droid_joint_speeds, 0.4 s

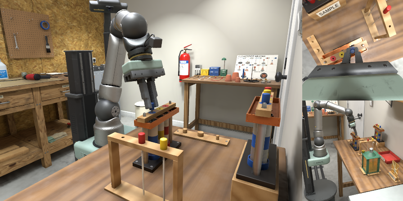R joints -87 17 -127 113 23 60 -28, 407 -184 175, 31 -11 -94, -34 -94 0, 12. Torso joints 347. Camera 691 -622 312, -53 81 -24, 84 54 -2

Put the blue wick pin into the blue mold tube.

[0.01, -0.01, 0.01, 0.04, 0.01, -0.05, -0.01, 1.00, 0.000]
